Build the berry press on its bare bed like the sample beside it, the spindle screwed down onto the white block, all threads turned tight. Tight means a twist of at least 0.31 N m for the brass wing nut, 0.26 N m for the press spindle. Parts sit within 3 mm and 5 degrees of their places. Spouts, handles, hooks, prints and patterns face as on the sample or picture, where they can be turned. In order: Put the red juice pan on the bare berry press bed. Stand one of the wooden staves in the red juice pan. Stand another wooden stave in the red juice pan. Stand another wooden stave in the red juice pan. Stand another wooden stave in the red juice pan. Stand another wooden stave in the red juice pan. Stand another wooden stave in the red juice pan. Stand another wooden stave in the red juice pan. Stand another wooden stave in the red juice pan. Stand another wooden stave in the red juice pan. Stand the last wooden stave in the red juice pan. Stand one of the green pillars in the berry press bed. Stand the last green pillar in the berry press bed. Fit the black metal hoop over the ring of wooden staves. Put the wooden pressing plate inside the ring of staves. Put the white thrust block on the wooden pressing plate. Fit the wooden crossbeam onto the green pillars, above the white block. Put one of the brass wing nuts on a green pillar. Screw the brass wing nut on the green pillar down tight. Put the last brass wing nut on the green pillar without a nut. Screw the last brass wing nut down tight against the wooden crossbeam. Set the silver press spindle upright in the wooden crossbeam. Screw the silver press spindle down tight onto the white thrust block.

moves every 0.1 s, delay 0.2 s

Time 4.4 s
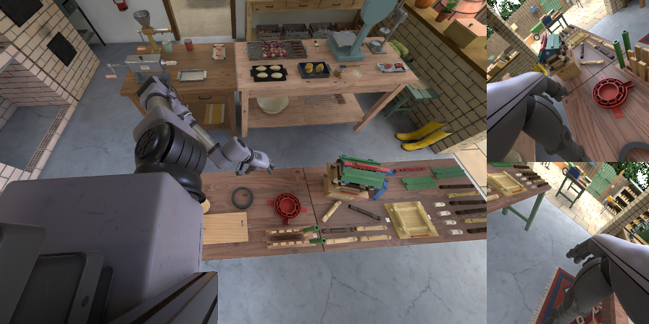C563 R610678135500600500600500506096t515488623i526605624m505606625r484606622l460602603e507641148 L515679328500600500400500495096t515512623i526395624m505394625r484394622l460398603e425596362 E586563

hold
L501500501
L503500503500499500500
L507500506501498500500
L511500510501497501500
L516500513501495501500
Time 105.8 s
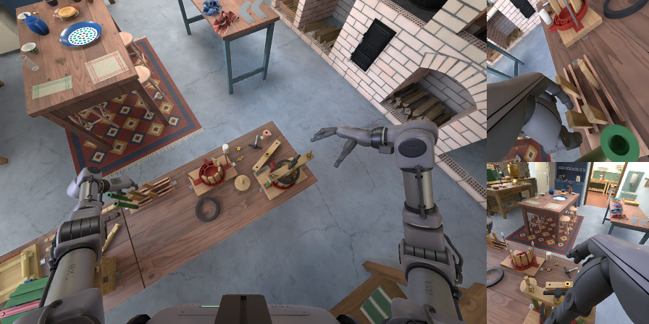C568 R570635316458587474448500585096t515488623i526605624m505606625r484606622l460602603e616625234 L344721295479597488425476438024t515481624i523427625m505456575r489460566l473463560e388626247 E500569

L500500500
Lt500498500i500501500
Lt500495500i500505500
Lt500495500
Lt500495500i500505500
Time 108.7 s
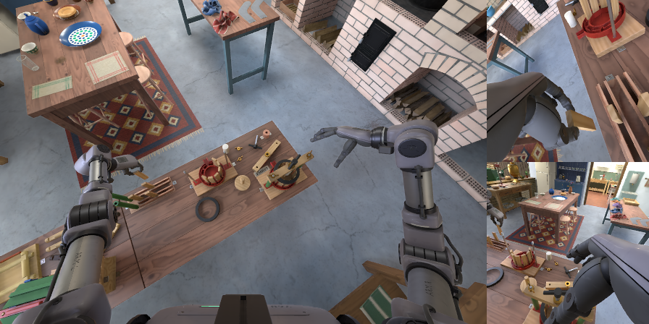C568 R570634316458587474448500585096t515488623i526605624m505606625r484606622l460602603e616625234 L357709323482597487432478430011t514471624i522435625m505455563r488458556l472461551e398620264 E500569

L542498516501496500500
L544496512501496499500
L552496507501495499500
L558496502500494499500
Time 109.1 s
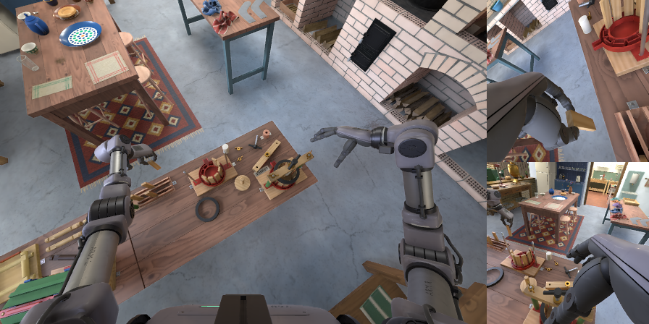C568 R570635316458587474448500585096t515488623i526605624m505606625r484606622l460602603e616625234 L376707335483598487438479425011t514471624i522435625m505455563r488458556l472461551e406632257 E500569

L563496500501494499500
L561496500501494499500
L562496500501494499500
L561495501501494499500
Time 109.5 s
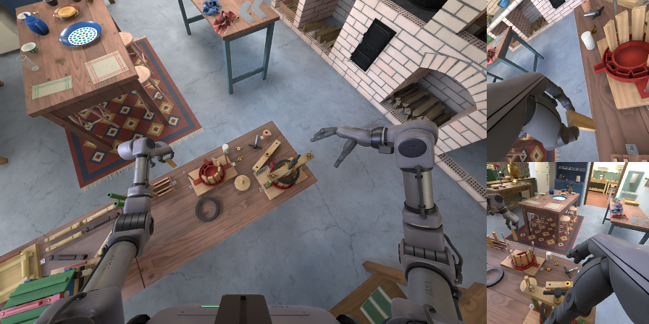C568 R570634316458587474448500585096t515488623i526605624m505606625r484606622l460602603e616625234 L401705336485598487444481419011t514471624i522435625m505455563r488458556l472461551e419644248 E500569

L559496501500494499500
L555498500500495499500
L544503500501496500500
L530508500501497500500
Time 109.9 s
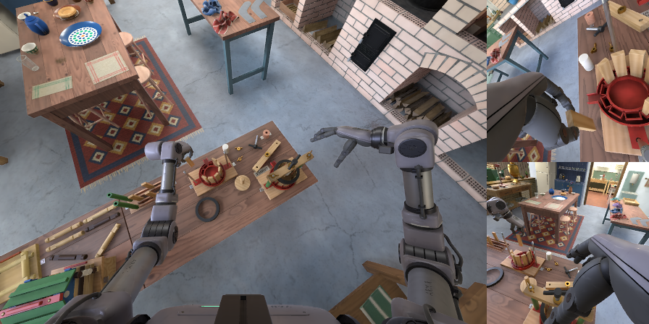C568 R570634316458587474448500585096t515488623i526605624m505606625r484606622l460602603e616625234 L427704336487598487452482414011t514471624i522435625m505455563r488458556l472461551e438649245 E500569

L515513500
L505514500500499500500
hold
L500502500
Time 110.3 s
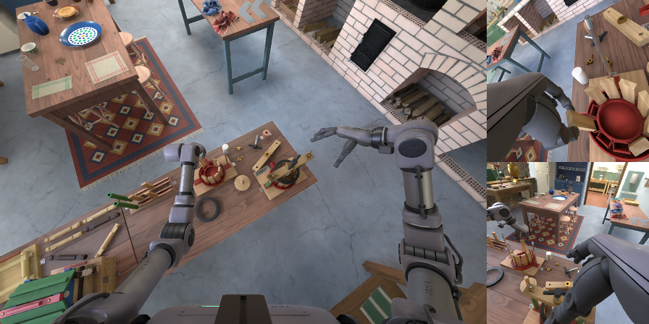C568 R570634316458587474448500585096t515488623i526605624m505606625r484606622l460602603e616625234 L438708336488598487455483412011t514471624i522435625m505455563r488458556l472461551e445649244 E500569

Lt505484496r500499500l500499500
hold
hold
L501501500500502500500
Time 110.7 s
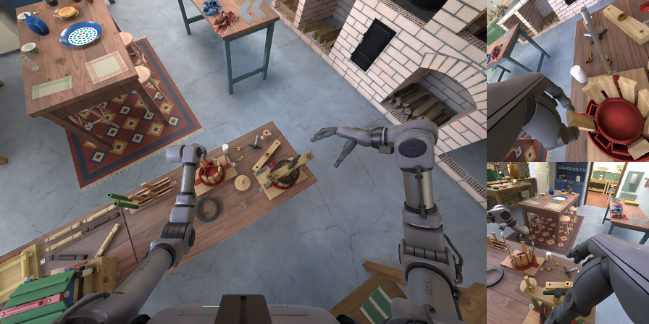C568 R570635316458587474448500585096t515488623i526605624m505606625r484606622l460602603e616625234 L438709336488598487456483412011t515471624i522435625m505455563r488457556l472460551e445649244 E500569

L501502500500503500500
L501503500
L500504500t502484495
L500505500
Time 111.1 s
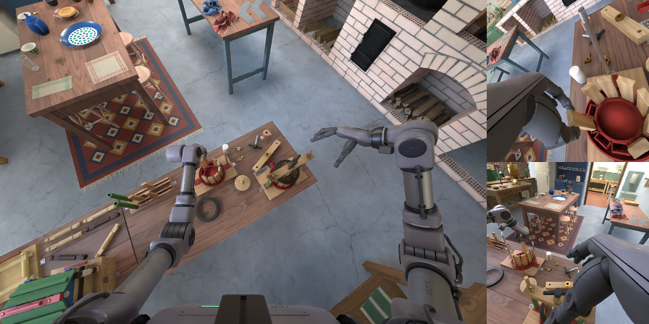C568 R570635316458587474448500585096t515488623i526605624m505606625r484606622l460602603e616625234 L439710336488598487453483413011t516471624i522435625m505455563r488457556l472460551e445649244 E500569

L500505501
L500505500
L500505500
L500506500
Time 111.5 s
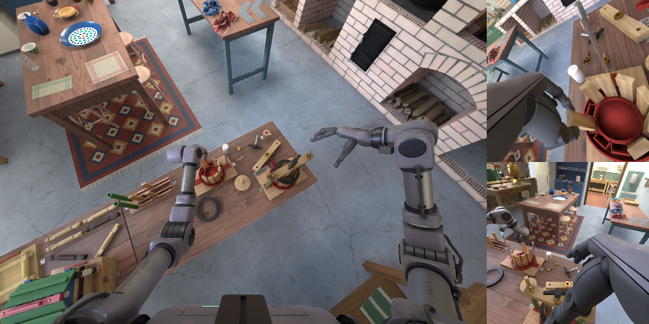C568 R570635316458587474448500585096t515488623i526605624m505606625r484606622l460602603e616625234 L439712337488598487453483413011t515471624i522435625m505455563r488457556l472460551e444649245 E500569

L500506500
L500506500
L500505500
L500505501
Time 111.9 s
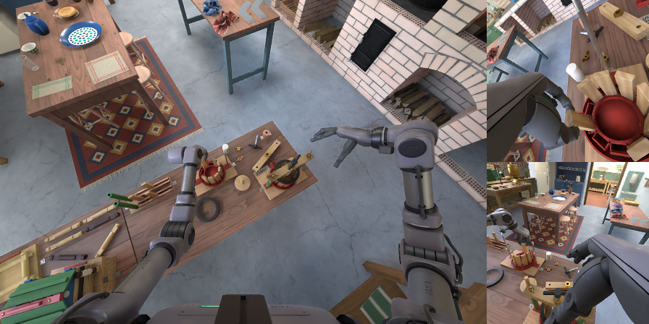C568 R570635316458587474448500585096t515488623i526605624m505606625r484606622l460602603e616625234 L439714336488598487453483413011t515471624i522435625m505455563r488457556l472460551e444649245 E500569

hold
hold
hold
Lt503487497i499514496
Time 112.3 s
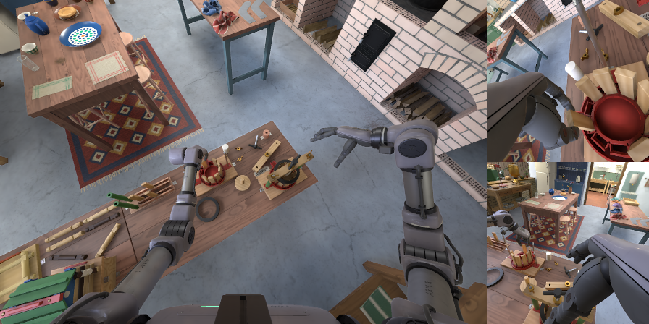C568 R570635316458587474448500585096t515488623i526605624m505606625r484606622l460602603e616625234 L439716337488598487453483413011t515471624i522435625m505455563r488457556l472460551e444648246 E500569

L500500499t501495499i500505499
Lt500501500i500499500
hold
Lt500501500
L500499500i500499500
L500492500t500502500i500498500
L499484500500499500500t501506500i501494500m500501503r500501502l500501502
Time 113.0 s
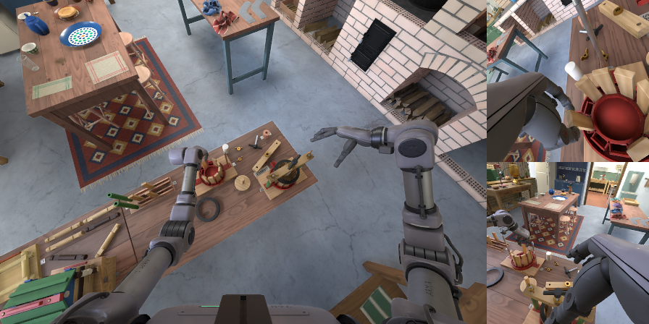C568 R570635316458587474448500585096t515488623i526605624m505606625r484606622l460602603e616625234 L439716336488598487453483413014t515473624i522433625m505455563r488457556l472460551e444649245 E500569

L495480498500497500500t500506500m500501507r500501505l501502505
L489481495501494501500m500502507r500501505l501502506
L479488491502491501500i500499500m500500506r500501505l500501505
L473496489502490501500m500500505r500501505l500501504
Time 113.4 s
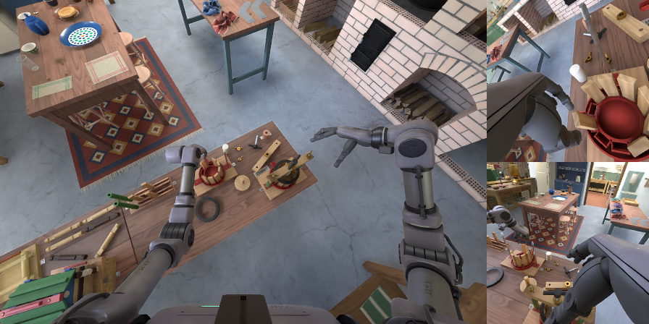C568 R570634316458587474448500585096t515488623i526605624m505606625r484606622l460602603e616625234 L436708335488598488458484411022t515479624i523428625m505457569r488458560l473462555e444650242 E500569

L475499490501492501500r500501504
L484500494501495501500r500501503
L492500497m500500501
L497500499500499500500
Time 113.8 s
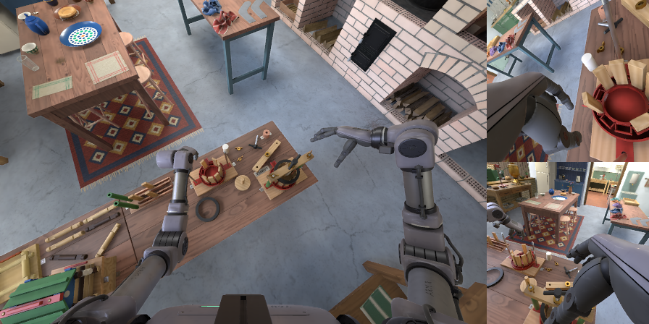C568 R570634316458587474448500585096t515488623i526605624m505606625r484606622l460602603e616625234 L427707332488599488469485406023t515480624i523427625m505457574r489459565l473463559e438652237 E500569

hold
hold
hold
hold
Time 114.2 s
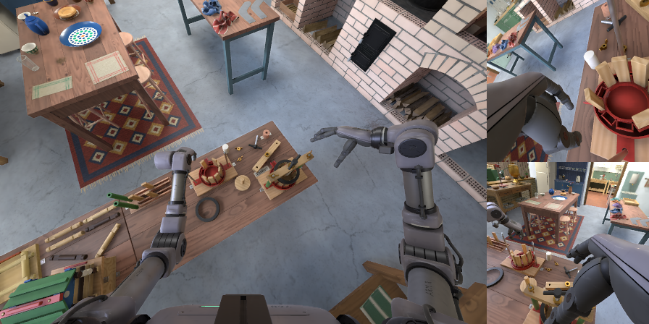C568 R570635316458587474448500585096t515488623i526605624m505606625r484606622l460602603e616625234 L426707331488599488469485406023t515480624i523427625m505457574r489460566l473463559e438652236 E500569

hold
Lt500504501i500495501m500500504
Lt500513502i501484502m500495523
Lt500524501i502476501m500472544
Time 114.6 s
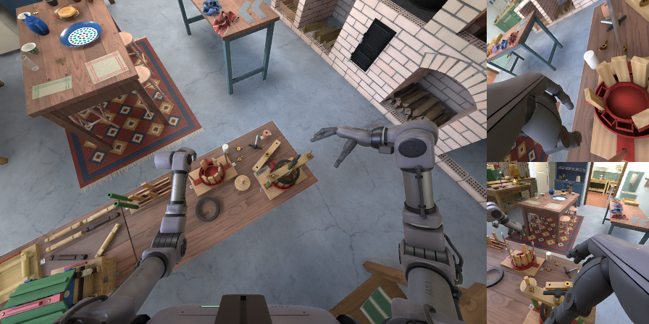C568 R570635316458587474448500585096t515488623i526605624m505606625r484606622l460602603e616625234 L426707331488599488469485406024t515480624i523426626m505457575r489460566l473463559e438652236 E500569

Lt500527498i502476499m500448544
Lt501520497i502484497m500445526
Li501491497m500462507
Lm500483500
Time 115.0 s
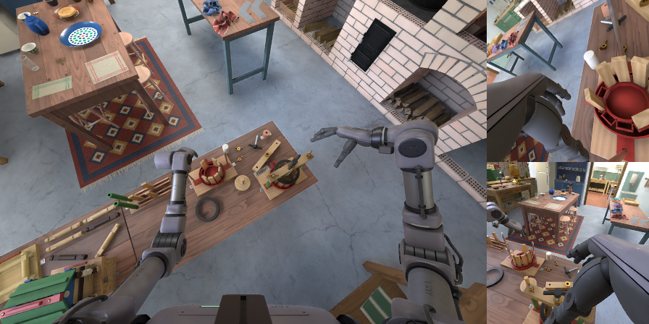C568 R570635316458587474448500585096t515488623i526605624m505606625r484606622l460602603e616625234 L426707331488599488469485406089t515508624i525399626m505411625r489460566l473463559e438652236 E500569

hold
hold
L492500497500498500500t500493502i500500499m500503500
L483501493501495501500t500490502i500503500m500506500
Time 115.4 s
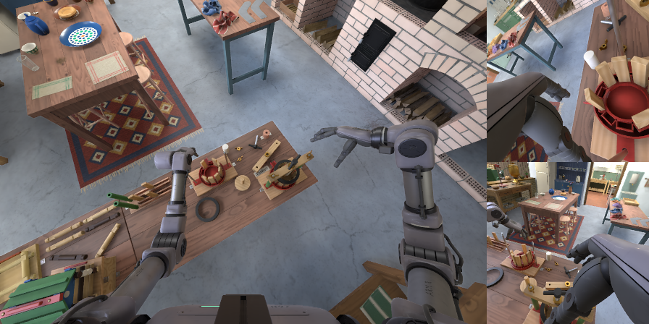C568 R570635316458587474448500585096t515488623i526605624m505606625r484606622l460602603e616625234 L426707331488599488469485406096t515512623i526398626m505394625r489460566l473463559e438652236 E500569

L470501487502491502500t500487501i499506500m500509500
L462501484502487502500t500488500i500506499m500510500
L454501481503483502500t499491499m500511500
L448501479504481502500t499491500i500505499m500511500
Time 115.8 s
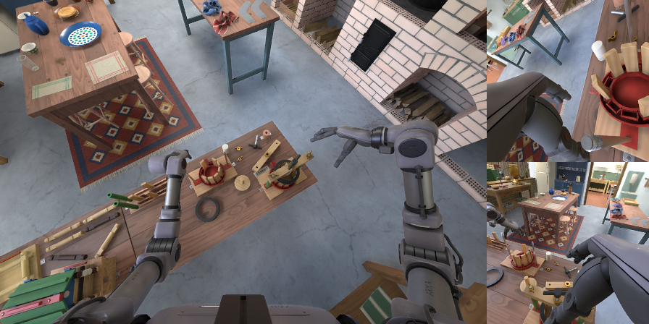C568 R570635316458587474448500585096t515488623i526605624m505606625r484606622l460602603e616625234 L415707326487599489482487403079t516498625i525407627m505403625r489460566l473463559e431653230 E500569

L447502478503481503500t500491500i499507499m500511500
L447501479503481503500t500489500i499509500m500511500
L448501479504481503500t500489500i499510500m500511500
L447502478504481503500t500490500i499510500m500511500
